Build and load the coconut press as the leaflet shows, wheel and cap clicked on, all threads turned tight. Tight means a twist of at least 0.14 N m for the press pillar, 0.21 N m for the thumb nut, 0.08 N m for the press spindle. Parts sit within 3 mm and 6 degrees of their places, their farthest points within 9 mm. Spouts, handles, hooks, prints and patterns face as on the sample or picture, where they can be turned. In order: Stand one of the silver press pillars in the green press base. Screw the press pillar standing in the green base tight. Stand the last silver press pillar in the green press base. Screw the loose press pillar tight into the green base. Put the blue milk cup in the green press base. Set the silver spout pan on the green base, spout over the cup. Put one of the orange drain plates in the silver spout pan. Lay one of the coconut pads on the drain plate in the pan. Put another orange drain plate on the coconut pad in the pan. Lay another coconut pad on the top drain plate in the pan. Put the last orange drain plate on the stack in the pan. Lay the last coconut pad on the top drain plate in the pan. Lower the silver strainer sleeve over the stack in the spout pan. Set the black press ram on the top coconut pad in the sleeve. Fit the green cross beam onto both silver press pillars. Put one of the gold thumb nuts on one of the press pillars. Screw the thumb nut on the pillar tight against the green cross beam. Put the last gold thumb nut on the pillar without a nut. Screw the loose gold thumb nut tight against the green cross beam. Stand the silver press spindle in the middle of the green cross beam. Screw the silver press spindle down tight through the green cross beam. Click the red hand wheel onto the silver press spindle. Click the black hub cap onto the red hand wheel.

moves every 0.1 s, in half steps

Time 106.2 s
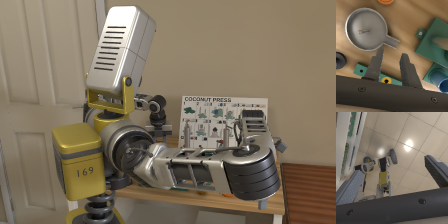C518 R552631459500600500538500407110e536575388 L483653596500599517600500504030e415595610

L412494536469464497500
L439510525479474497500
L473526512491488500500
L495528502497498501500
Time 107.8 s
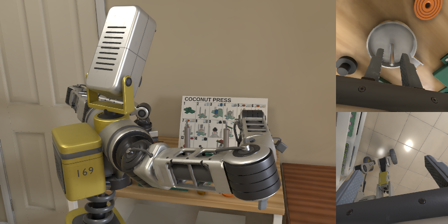C518 R552631459500600500538500407110e536575388 L470667602500600500597500523030e400593604

L500502500
L500500500500500500470
hold
hold
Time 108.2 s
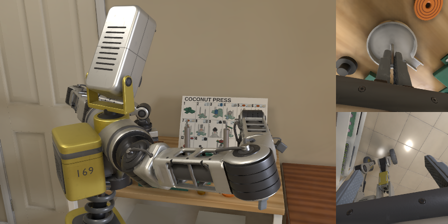C518 R552631459500600500538500407110e536575388 L470667602500600500597500523007e400593604

L500500500
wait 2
L500482500
L500460500
L503430497500502500500
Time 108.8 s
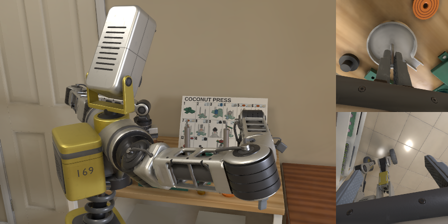C518 R552631459500600500538500407110e536575388 L470661602500600500597500523007e399593603

L515412491500508500500
L545424472500526500500
L579450450500544500500
Re500500500 L597474438500556500500e616508540
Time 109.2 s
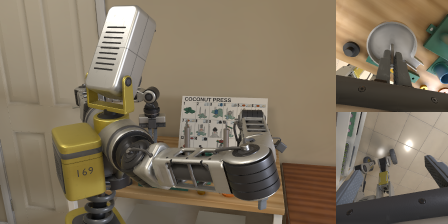C518 R552631459500600500538500407110e536575388 L482647594499600500600501499007e408594608

L603486434501560498500
L603490434501560498500
L603492434500558500500
L603492445500560500500
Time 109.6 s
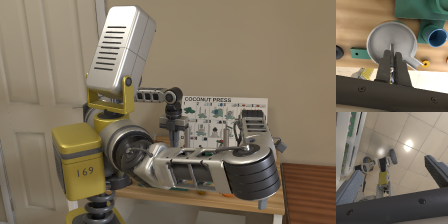C518 R552631459500600500538500407110e536575388 L505645580499600500589501455007e437595612

L603490460501564498500
L595490494499564497500
L588488528499564497500e562490484
L578486565501564498500e543486486
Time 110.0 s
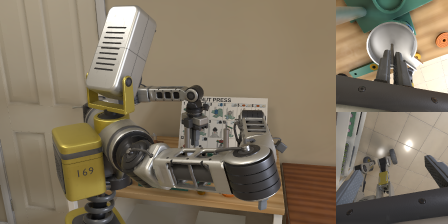C518 R552632459500600500538500407110e536575388 L525643581500600500557500418007e457595609

L570486590501562498500
L557494593500554500500
L548504580501542498500
L527518549501524498500
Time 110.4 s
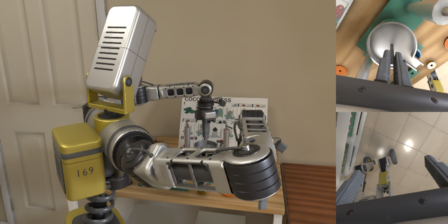C518 R552631459500600500538500407110e536575388 L537643599500600500524500403007e465594606

L506528520501508498500
L498522505
hold
hold
hold
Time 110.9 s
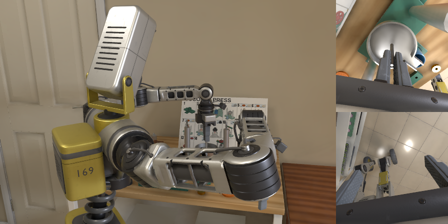C518 R552631459500600500538500407110e536575388 L537647600501600500522500403007e465596606

L500502500499500502500
L502508501
L502512501
L500514500
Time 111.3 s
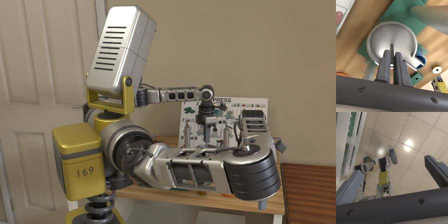C518 R552631459500600500538500407110e536575388 L537649600500600500522500402007e466596606

L498514499
L498512499
L500506500
hold
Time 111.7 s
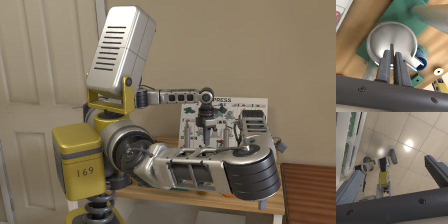C518 R552631459500600500538500407110e536575388 L537651600500600500522500403007e465598606

hold
L500500500500500500518
hold
hold
hold
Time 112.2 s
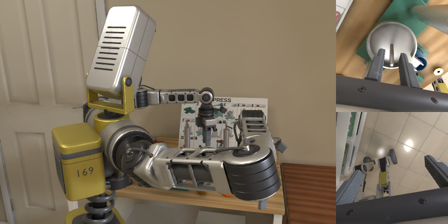C518 R552631459500600500538500407110e536575388 L537651600500600500522500402025e465598606

L500490500
L500472500
L500446500
Re500500500 L501424498e505462498
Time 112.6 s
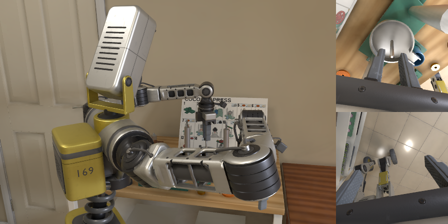C518 R552631459500600500538500407110e536575388 L537643600500600500522500402025e466595606

L507440475500494500540
L517492436500482500540
L527540409499474502529
L531564400499470502500
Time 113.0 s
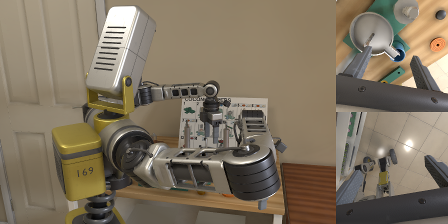C518 R552631459500600500538500407110e536575388 L542643585499600500536500407069e471593603

L531572400500470500500
L529574399501470498500e548530464
L529574399500470500500e552528457
L530572402500470500500
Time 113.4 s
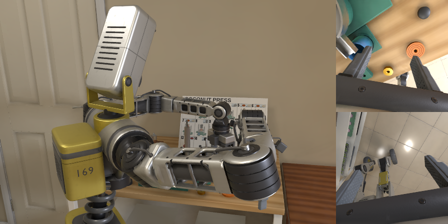C518 R552631459500600500538500407110e536575388 L549659563499600500556501417069e482600595

L528572407498472499500
L525570419499476497500
L519560443501482498500
L508548473500492500500
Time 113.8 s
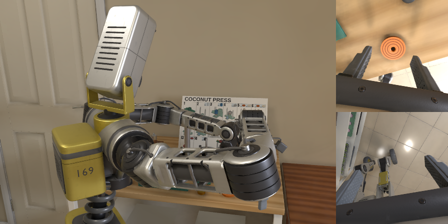C518 R552631459500600500538500407110e536575388 L553673548500600500569500427069e491609584

L502532496
L499516502
hold
hold
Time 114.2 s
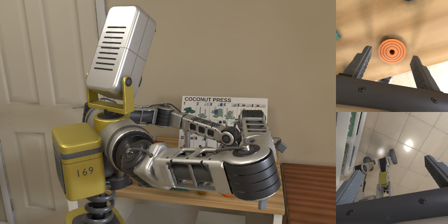C518 R552631459500600500538500407110e536575388 L553677548500600500568500427069e491611583

hold
L499510502
L499520502
L500524500
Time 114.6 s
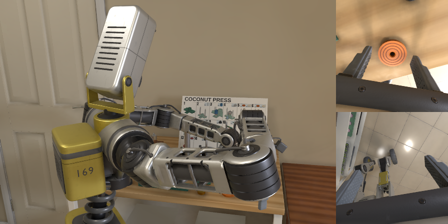C518 R552631459500600500538500407110e536575388 L553680548500600500568500427069e491612583

L501522498
hold
L500504500
hold
L500500500501500498478
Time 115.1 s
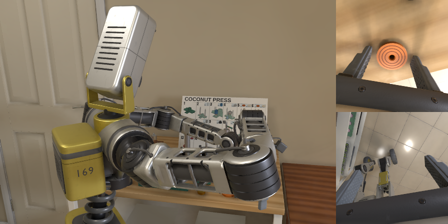C518 R552631459500600500538500407110e536575388 L553682548500600500568500427069e491614582

hold
hold
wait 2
L499500502500500500494
hold
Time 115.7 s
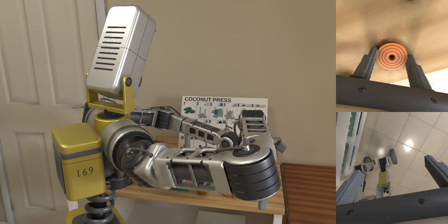C518 R552631459500600500538500407110e536575388 L553682548501600500568500427051e491614582

hold
hold
L500482500500500500506
L500462500
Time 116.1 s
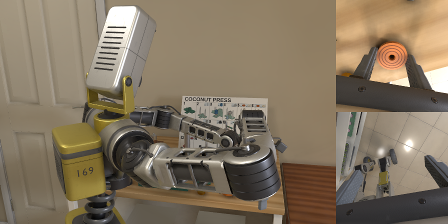C518 R552631459500600500538500407110e536575388 L553679548501600500568500427051e491613583

L499434502
L496412509499502502500e499452517
L488408536499510502500
L479416567500518500500
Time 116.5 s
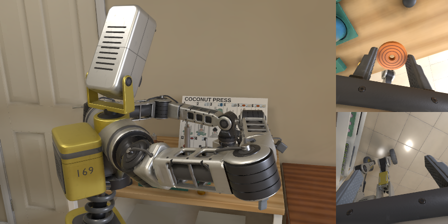C518 R552631459500600500538500407110e536575388 L551661554500600500565500424051e489604587

L474430589500524500500
L470440598500526500500
L467446604500526500500
L467446604500528500500
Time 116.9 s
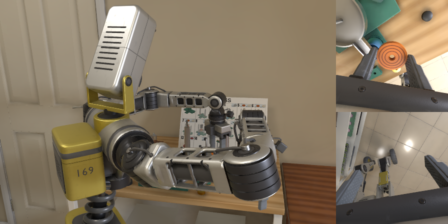C518 R552631459500600500538500407110e536575388 L544648576501600500548499412051e478598599

L469448604502528501500e450470535
L470450603502526501500e453468527
L470460592499524502500
L476476575500520500500
